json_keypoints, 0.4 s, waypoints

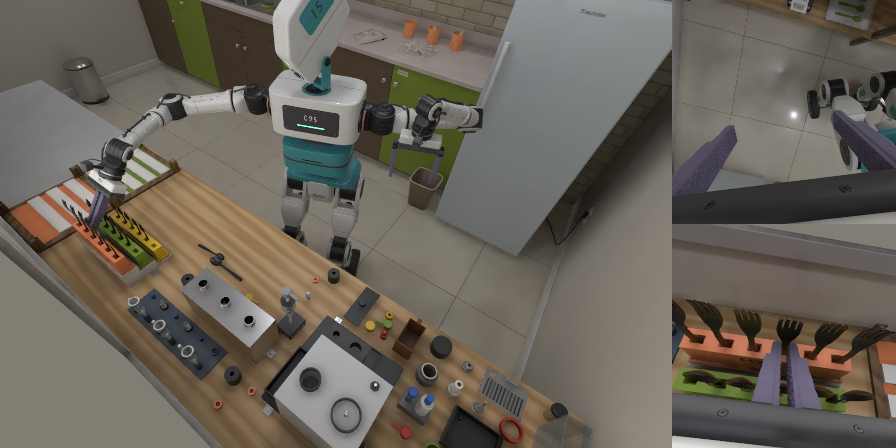R 627 -598 174, 64 -26 -72, -37 -93 0, 8. L 199 380 264, 0 0 -100, 0 -100 0, 128. Base. Camera 1148 314 1016, -65 -13 -75, -24 97 4
{"right": {"points": [549.5, -566.7, 260.4, 631.9, -584.6, 173.9, 621.4, -610.8, 173.9]}, "left": {"points": [199.4, 379.6, 383.8, 199.6, 305.5, 263.8, 199.3, 453.5, 263.7]}, "base": [0.0, 0.0, 0.000]}

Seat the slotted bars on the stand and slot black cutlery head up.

{"right": {"points": [561.2, -570.8, 283.8, 636.6, -591.0, 192.1, 628.7, -609.8, 192.1]}, "base": [0.3, 0.1, 0.000]}
